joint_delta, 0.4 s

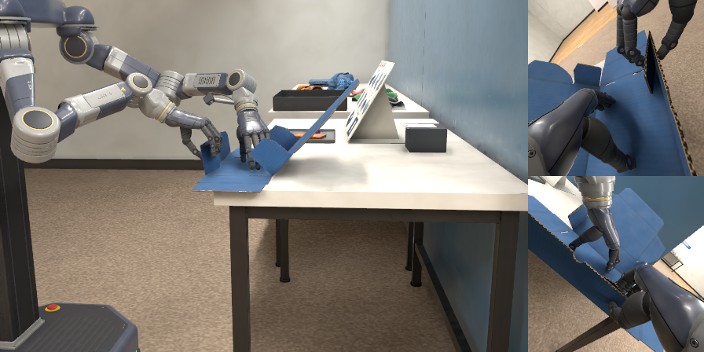R joints 45 52 -89 109 12 -69 55, 530 -91 830, 27 4 -96, 95 15 27, 13, tips 15 38 120, 21 65 124, 4 69 124, -13 71 121, -27 73 109. L joints 11 65 -61 47 78 -63 -45, 627 3 795, 2 -2 -100, -37 93 -3, 96, tips 16 10 122, 21 -106 124, 4 -107 125, -12 -107 122, -28 -103 103. Torso joints 489. Base. Camera 853 -1531 1090, -12 97 -21, 99 12 -1

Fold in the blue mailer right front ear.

R488503507490502501500487t501502500i500499500m500496500r500493500l500493500 L493498495485499495494490t499498501i500500500m502508502r500500500l500498500 B500500500
